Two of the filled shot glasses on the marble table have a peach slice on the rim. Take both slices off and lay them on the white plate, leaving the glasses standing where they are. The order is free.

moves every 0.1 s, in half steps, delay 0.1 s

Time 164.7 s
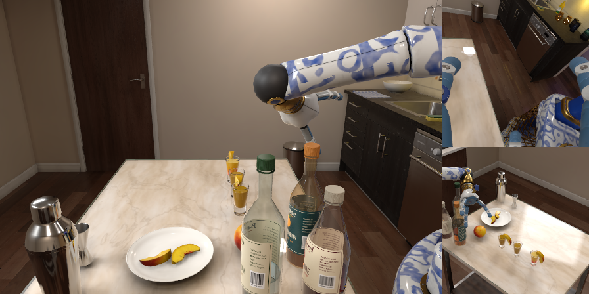C519 R556550447551545573578511439142t500418647i571541647m429541647e601509381

hold
R500494500
R500480500e500482500
R500464500e500464500
R500454500e500454500
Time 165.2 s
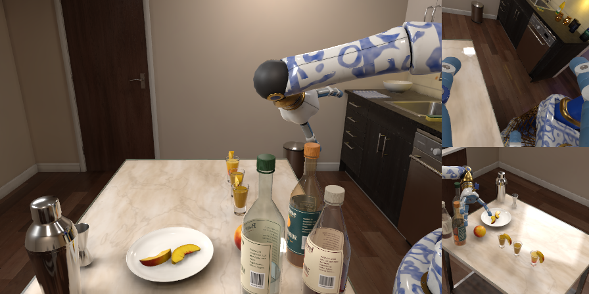C519 R556547447551545573578512439142t500418647i571541647m429541647e601508381

R500456500e500456500
R500464500e500458500
R500480500e498474499
R500494500
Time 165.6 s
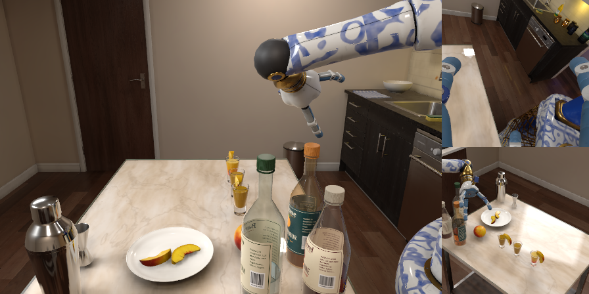C519 R556539447551545573578511439142t500418647i571541647m429541647e601498381

hold
hold
hold
R495504511499500504500t500501500i499500500m501500500
R486512525495502509500t500507500i494497500m506497500
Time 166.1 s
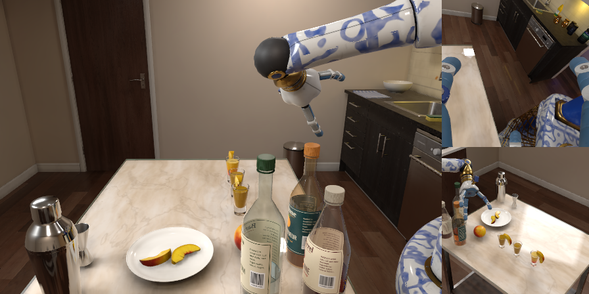C519 R556539447551545573578511439142t500418647i571541647m429541647e601497381

R477520541492502514500t500512500i490494500m510494500
R472526552490502518500t500511500i491494500m509494500
R465532567489502524500t500509499i491495499m509495499
R458538577485504529500t500506500i491495500m509495500
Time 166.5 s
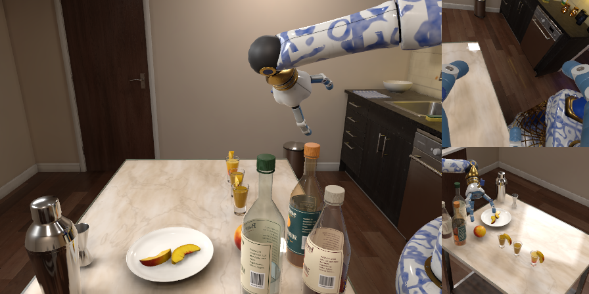C519 R551543455548553570576515436126t500429647i561535647m439535647e596499382

R455542580484504531500t500505500i490495500m510495500
R455544580486504533500t500505500i490494500m510494500
R458542577487506536500t500507500i490494500m510494500
R461542574487508536500t500508500i490494500m510494500
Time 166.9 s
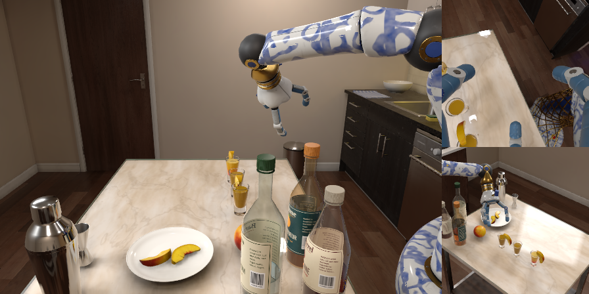C519 R542553471538570561569522431104t500437647i550529647m450529647e585504389

R464540569488508534500t500508500i490494500m510494500
R468540565490510534500t500508500i490494500m510494500
R469540560491512537500t500508500i490494500m510494500
R470538556491512535500t500508500i489494500m511494500
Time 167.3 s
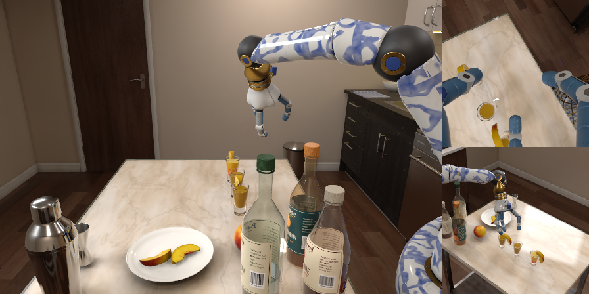C519 R533562486524583551556531423079t500446647i539522647m461522647e579509400

R472536550491512535500t500511500i489494500m511494500
R475538549491512535500t500512500i494496500m506496500
R477538547492514533500t500512500i495497500m505497500
R475538547492514533500t500512500i497498500m503498500
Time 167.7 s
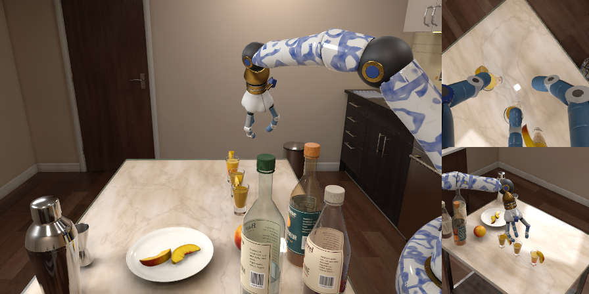C519 R527571496508590543540537416053t500459647i527516647m473516647e577514410

R475538547491514535500t500503499i495497498m505497498
R477536547491516535500t500512496i483490493m517490493
R478536544492514533500t500504500i499500500m501500500
R476534543493514531500t500508498i493496497m507496497
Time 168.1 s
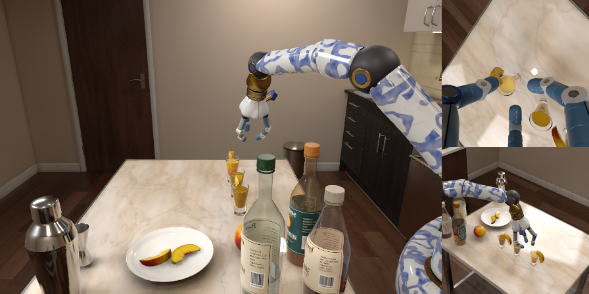C519 R521579506491592537521538410036t500469646i520512645m480511645e577518419

R480530538492512527500t500515495i485492492m515492492
R484526531493510523500t500499501i506503502m494503502
R489520522497508518500
R494512513498504512500
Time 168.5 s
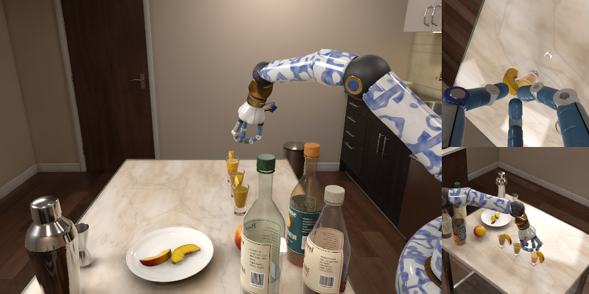C519 R516586514476591533505535406010t500482643i509506640m491506641e578523427

R496506505
hold
hold
R500498500
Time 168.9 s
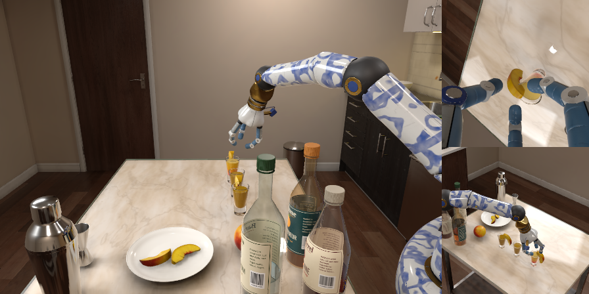C519 R515588516472590532502534406038t500473646i523513646m477513646e578523429

R498500501
R491506508499502502500
R483514514499504502500
R475522522500504500500
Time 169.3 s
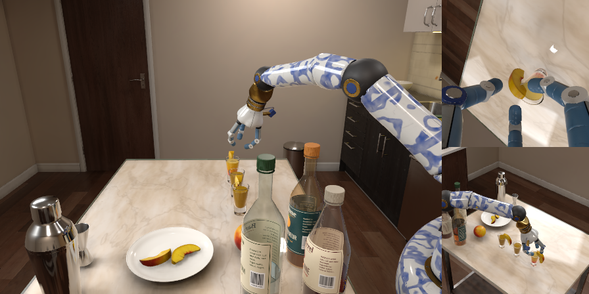C519 R514588517472590533501534406038t500473646i523513646m477513646e578524430

R469528526500504500500
R472532523
R480532517501502502500
R489530509
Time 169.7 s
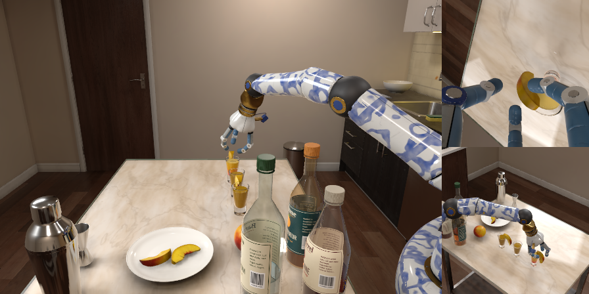C519 R508595522473591533499534406038t500473646i523513646m477513646e574534435

R494530505502502501500t500502500i498499500m502499500
R498530501t500504500i496498500m504498500
R499524502t500504500
R500512500t500502499i497499499m503499499
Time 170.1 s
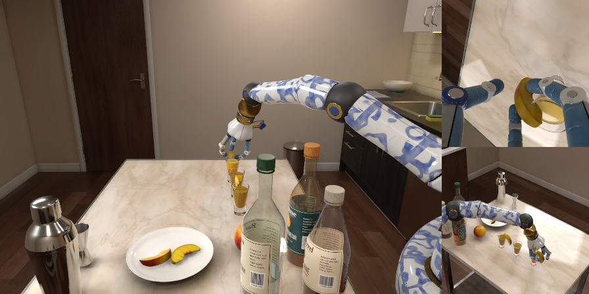C519 R507601523473590534497534406033t500476646i521512646m479512646e572538437

Rt500505498i493496497m507496497
Rt500501500i499499500m501499500
Rt500503500i496498499m504498499
Rt500501502i500500502m500500502
Rt500507501i494497501m506497501
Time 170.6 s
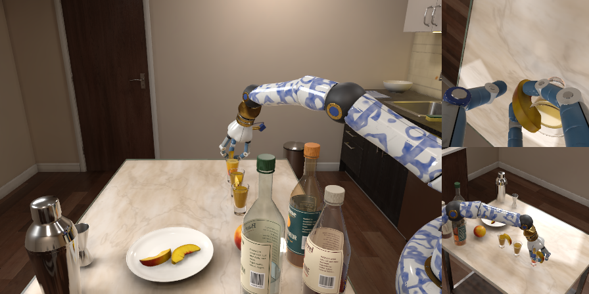C519 R507602523473590534497535406023t500479646i517510645m483510645e572538437

Rt500501501i501500501m499500501
Rt500505498i494497498m506497498
Rt500504500i499500500m501500500
Rt500503499i497498499m503499499
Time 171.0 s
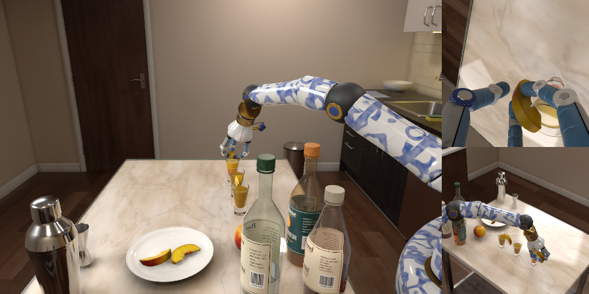C519 R507602523473590534497535406016t500484646i514508646m486508646e572538437

Rt500504498i494497497m506497497
Rt500506497i490494495m510494495
Rt500505497i490495495
Rt500504498m509496495
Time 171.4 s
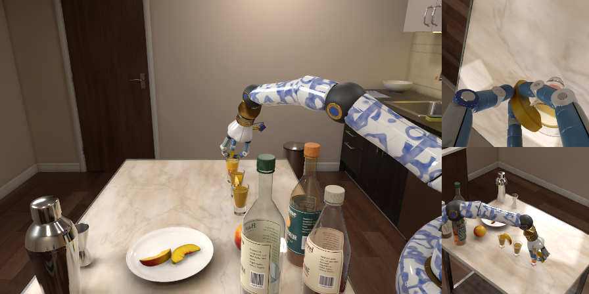C519 R507602523473590534497535406010t500489644i513506645m488506645e572538437

Rm509497496
Rt500503499
R500496500
R500490500m508498497
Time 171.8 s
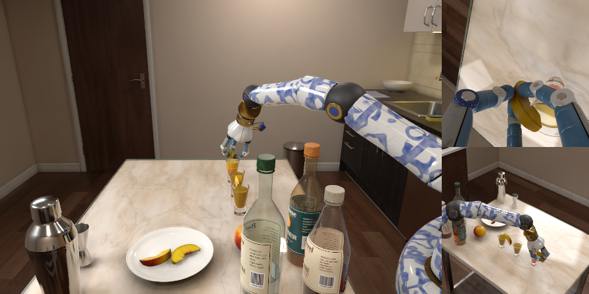C519 R507602523473590534497535406008t500490644i512506645m489505645e572538437

R502484501
R502480501
R501472502
R500464506
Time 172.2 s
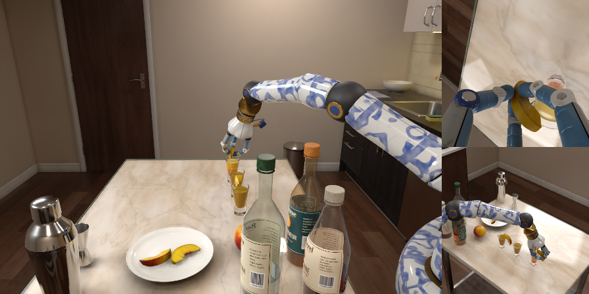C519 R507599523473590534497535406008t500490644i512506645m489505645e572538437

R500456506
R499448504
R500448500
R500458500
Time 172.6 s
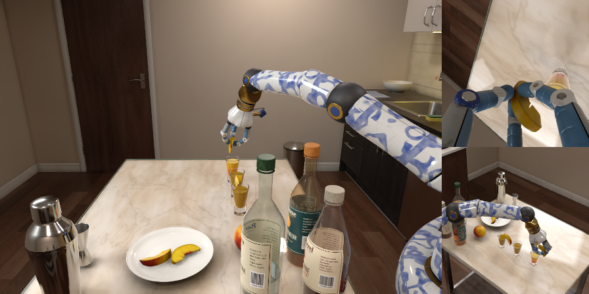C519 R507589524473590534497535406008t500490644i512506645m489505645e573539439

R500474500
hold
hold
hold
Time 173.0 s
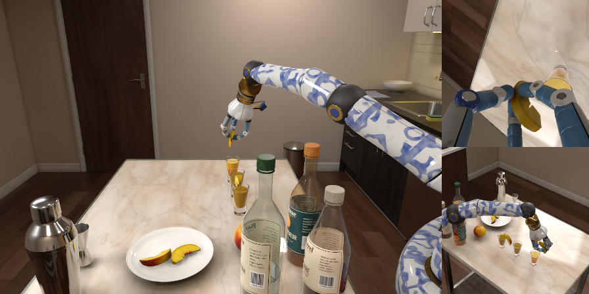C519 R507584524473590534497535406008t500490644i512506645m489505645e574540440

R493494488498498501500
R486488471498496501500
R479482454498494501500
R473480437496492501500
R463480422495490503500e489456447
